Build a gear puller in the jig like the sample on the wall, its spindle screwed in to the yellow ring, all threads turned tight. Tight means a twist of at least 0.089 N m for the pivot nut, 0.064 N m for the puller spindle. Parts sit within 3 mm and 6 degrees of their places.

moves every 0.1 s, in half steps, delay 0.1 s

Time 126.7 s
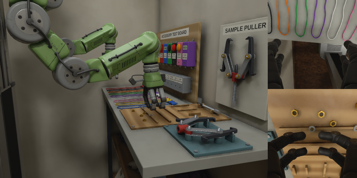C510 R521557445510599502477501597022t518481631i518519631m482519631r482481631e451516406 L467536551500600500530500405126t518574647i518426647m482426647r482574647e414496499

hold
hold
R500510500
R502520500502498500500
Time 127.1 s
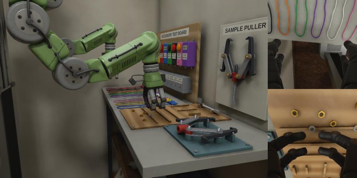C510 R521558445510599502477501597022t518481631i518519631m482519631r482481631e451517406 L467536551500600500530500405126t518574647i518426647m482426647r482574647e414496499

R500526500
R500524498
R498520498
R498514498
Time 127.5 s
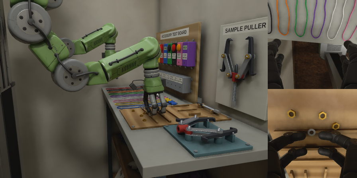C510 R521563446510599503476500597022t518481631i518519631m482519631r482481631e451518405 L467536551500600500530500405126t518574647i518426647m482426647r482574647e414496499

hold
hold
hold
Rt500503500i500497500m500497500r500503500
Rt500505500i500495500m500495500r500505500
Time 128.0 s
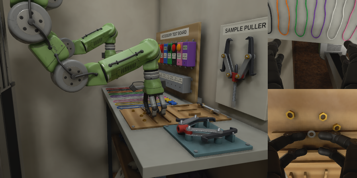C510 R521563446510599503476500597021t518482631i518518631m482518631r482482631e451518405 L467536551500600500530500405126t518574647i518426647m482426647r482574647e414496499

Ri500495500m500495500r500505500
Rt500503500i500495500m500495500r500505500
Rt500503500i500495500m500495500r500505500
Ri500495500m500495499r500505500
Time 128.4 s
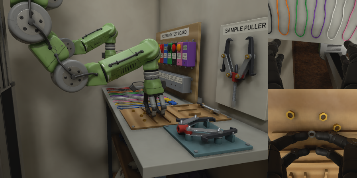C510 R521563446510599503476500597010t518486630i518513630m482512631r482488631e451518405 L467536551500600500530500405126t518574647i518426647m482426647r482574647e414496499

Rt500498500i500501500m500494500r500505500
Rm500495500r500505500
Ri500501500m500495500r500505500
Rt500503499i500496499m500498498r500502498
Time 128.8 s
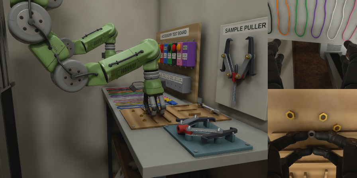C510 R521563446510599503476500597011t518485630i518513630m482507631r482493631e451518405 L467536551500600500530500405126t518574647i518426647m482426647r482574647e414496499

Rt500505498i500493497m500495496r500505496
Rt500506498i500492497m500495496r500505496
hold
R498492498
R502484496
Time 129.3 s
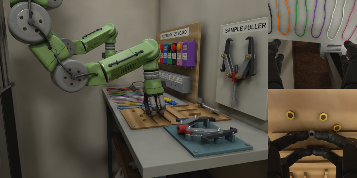C510 R521563445510599503476500597010t518486631i518512631m482506630r482494629e450518405 L467536551500600500530500405126t518574647i518426647m482426647r482574647e414496499

R515476486500496500500
R531472473500490500500
R554470455500482500500
R574468438500478500500
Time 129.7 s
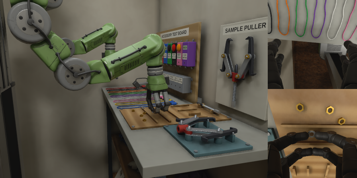C510 R527558441510599503470500595010t518486631i518512631m482506630r482494629e455516405 L467536551500600500530500405126t518574647i518426647m482426647r482574647e414496499

R585468427500474500500
R587468427500472500500
R585470427500472500500
R582474432498474498500
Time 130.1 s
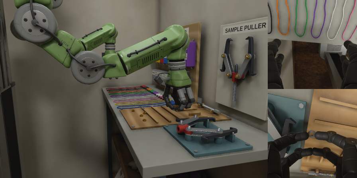C510 R545552426508600506452499588010t518486631i518512631m482506630r482494629e468510404 L467536551500600500530500405126t518574647i518426647m482426647r482574647e414496499

R565492445498480498500
R542508462500486498500
R520512480
hold
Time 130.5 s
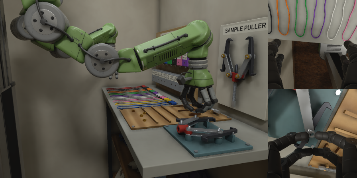C510 R556552417507600506442499582010t518486631i518512631m482506630r482494629e477507402 L467536551500600500530500405126t518574647i518426647m482426647r482574647e414496499

hold
hold
R496502500
R496506500498498498500
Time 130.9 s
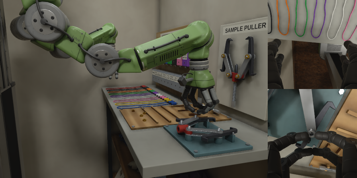C510 R556552418508599506443500582010t518486631i518512631m482506630r482494629e476507402 L467536551500600500530500405126t518574647i518426647m482426647r482574647e414496499

R498510500
R498510500500500500500
R498510500
R498508498
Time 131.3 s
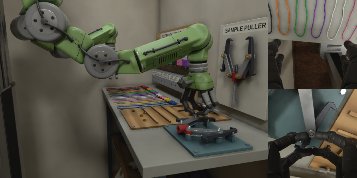C510 R556555418508600506442500582010t518486631i518512631m482506630r482494629e476508402 L467536551500600500530500405126t518574647i518426647m482426647r482574647e414496499

R498506498
hold
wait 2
Rt500502499i500496498m500498499r500502499
R498500500t500500501i500499500m500499500r500501500
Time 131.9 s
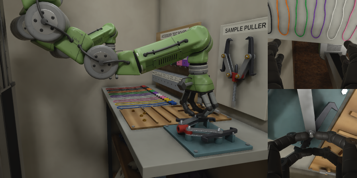C510 R556555418508600506442500582010t518486631i518512631m482506630r482494629e476508402 L467536551500600500530500405126t518574647i518426647m482426647r482574647e414496499

Rt500499500i500501500m500501500r500499500
Rt500498500i500502500m500502500r500498500
R498498498t500497499i500503500m500502499r500498499
R498492500t500493500i500507500m500511500r500490500
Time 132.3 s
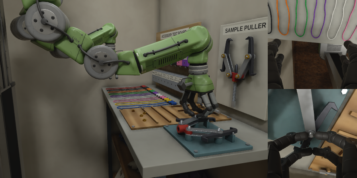C510 R556556418508600506442500582012t518485631i518513631m482508630r482492630e476508402 L467536551500600500530500405126t518574647i518426647m482426647r482574647e414496499

R493470507t500496500r500490501
R484450520500504500500t500499500r500492501
R457462552500512500500m500504501
R432488587500518500500i500500499r500498500
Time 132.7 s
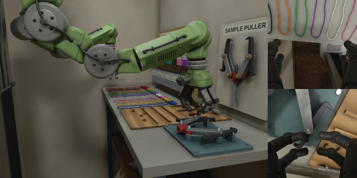C510 R554549420509599505444500583023t518480631i518519631m482518630r482482630e474507404 L467536551500600500530500405126t518574647i518426647m482426647r482574647e414496499

R416508607500520500500
R414514611500522500500
R414518609500522502500
R416518609500522502500
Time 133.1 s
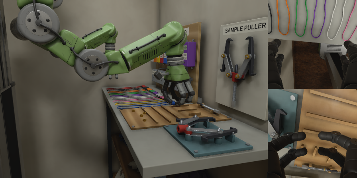C510 R537551442510599503457501590022t518481631i518519630m482519631r482481630e463512410 L467536551500600500530500405126t518574647i518426647m482426647r482574647e414496499

R416518609502522502500
R418518605502522500500
R430520587502518500500
R448520565502514500500
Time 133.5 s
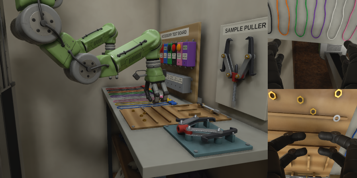C510 R520555464510599502472501596022t518481631i518519630m482519631r482481630e457514415 L467536551500600500530500405126t518574647i518426647m482426647r482574647e414496499

R469514535
R489504511502502502500
hold
hold
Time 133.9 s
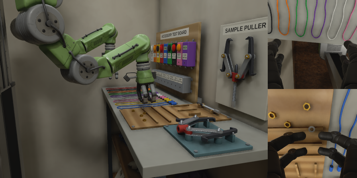C510 R515557471510599502476501597022t518481631i518519630m482519631r482481630e456515417 L467536551500600500530500405126t518574647i518426647m482426647r482574647e414496499

hold
hold
hold
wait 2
R500510496
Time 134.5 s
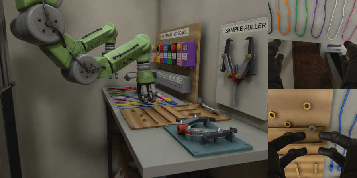C510 R515557471510600502476500597022t518481631i518519630m482519631r482481630e456515417 L467536551500600500530500405126t518574647i518426647m482426647r482574647e414496499

R500520498
R498524498
R498522498
R498520498
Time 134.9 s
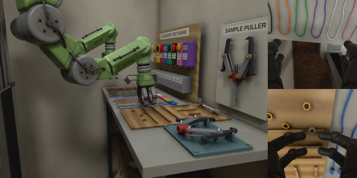C510 R515561471510600502476500597022t518481631i518519630m482519631r482481630e455516416 L467536551500600500530500405126t518574647i518426647m482426647r482574647e414496499

R500514498
hold
hold
Rt500503500i500498500m500497500r500503500
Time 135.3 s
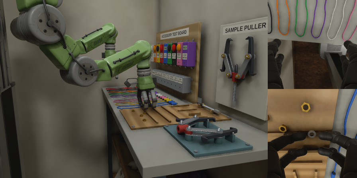C510 R515563471510600502476500597021t518481630i518519630m482519631r482481630e455516416 L467536551500600500530500405126t518574647i518426647m482426647r482574647e414496499

Rt500505500i500496500m500495500r500505500
hold
Rt500503500i500496500m500495499r500505500
Rt500502501i500496501m500495500r500505501
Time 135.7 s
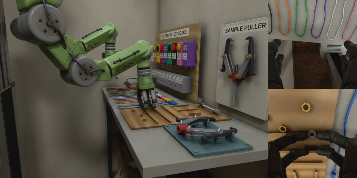C510 R515563471510600502476500597013t518486630i518515630m482514631r482486630e455516416 L467536551500600500530500405126t518574647i518426647m482426647r482574647e414496499

R498500498t500503500i500496500m500495500r500505500
Rt500503500i500496500m500495500r500505500
Rt500498500i500501500m500495500r500506500
Rm500495500r500505500
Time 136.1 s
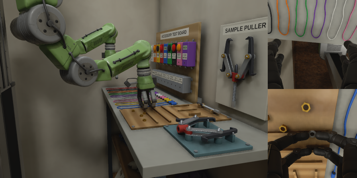C510 R515563471510600502476500597010t518487631i518513631m482508631r482492631e455516416 L467536551500600500530500405126t518574647i518426647m482426647r482574647e414496499

Rt500502499i500497498m500498498r500502498
Rt500505498i500493497m500495496r500505496
Ri500492497r500505496
Rt500505498
R498492498
R501484494
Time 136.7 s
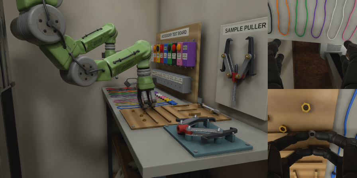C510 R515563471510600502476500597010t518487631i518513631m482506629r482494630e455516416 L467536551500600500530500405126t518574647i518426647m482426647r482574647e414496499

R509476473500494500500
R519472444500488500500
R533474408500482500500
R543474383500476500500
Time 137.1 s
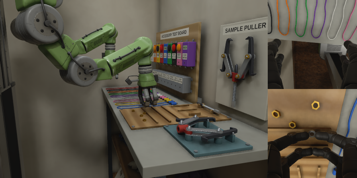C510 R518559463509600503471500596010t518487631i518513631m482506629r482494630e455516412 L467536551500600500530500405126t518574647i518426647m482426647r482574647e414496499

R547476369500474500500
R549476369500474500500
R549478369498474500500
R550476371498472498500
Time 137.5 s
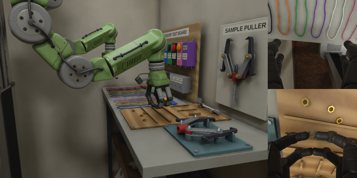C510 R528554437508599506454499589010t518487631i518513631m482506629r482494630e456515404 L467536551500600500530500405126t518574647i518426647m482426647r482574647e414496499

R548478371498472498500
R546480373498474500500
R538496396498480500500
R529512423498484498500
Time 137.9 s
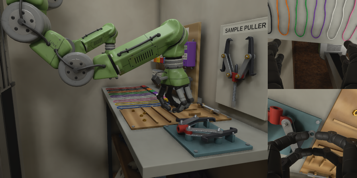C510 R538550412507599507438499578010t518487631i518513631m482506629r482494630e461512398 L467536551500600500530500405126t518574647i518426647m482426647r482574647e414496499

R514514458
hold
hold
R498498502500500500500
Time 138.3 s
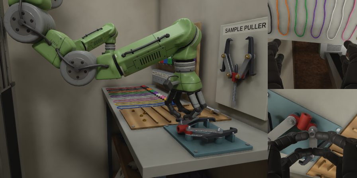C510 R541552404508599507434500575010t518487631i518513631m482506629r482494630e462512397 L467536551500600500530500405126t518574647i518426647m482426647r482574647e414496499

hold
hold
R498504498
R498506498
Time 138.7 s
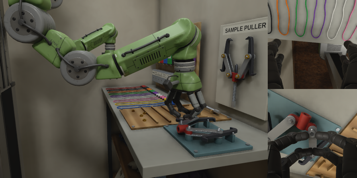C510 R541552404507599507434500575010t518487631i518513631m482506629r482494630e462512397 L467536551500600500530500405126t518574647i518426647m482426647r482574647e414496499

R496508500
R498508500
R498510500
R498510500
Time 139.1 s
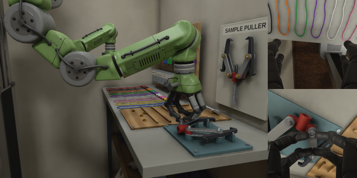C510 R541554404508599507434500575010t518487631i518513631m482506629r482494630e462512397 L467536551500600500530500405126t518574647i518426647m482426647r482574647e414496499

hold
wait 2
R498500498t500504498i500494497m500497498r500503498
Rt500501499i500498499m500499499r500501499
Rt500499500i500501500m500501500r500499500
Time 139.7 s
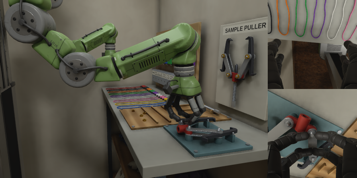C510 R540555404508599507434500575010t518487631i518513631m482506629r482494630e461513397 L467536551500600500530500405126t518574647i518426647m482426647r482574647e414496499

Rt500498500i500502500m500501500r500499500
Rt500497500i500503500m500502500r500498500
R498494500500498500500t500494500i500507500m500510500r500490500
R492478505498488500500t500497500i500504500m500510501
